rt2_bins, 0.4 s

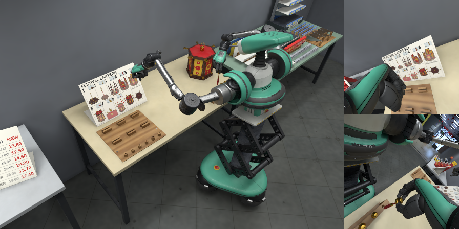R 323 14 264, 0 0 -100, -40 92 0, 11, tips 15 35 123, 24 61 125, 7 62 125, -10 42 57, -22 42 51. L 495 552 329, 1 0 -100, -90 -44 -1, 0, tips 21 -44 80, 17 -46 124, 6 -44 74, -10 -40 67, -22 -39 60. Base. Camera -646 1263 1323, 55 -47 -69, -63 -77 3

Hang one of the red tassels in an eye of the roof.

0 165 127 160 128 128 80 255 128 128 128 128 127 128 128 128 128 128 129 127 128 128 128 128 128 128 128 128 128 255 128 128 128 128 128 128 128 128 128 128 128 128 128 128 128 128 128 128
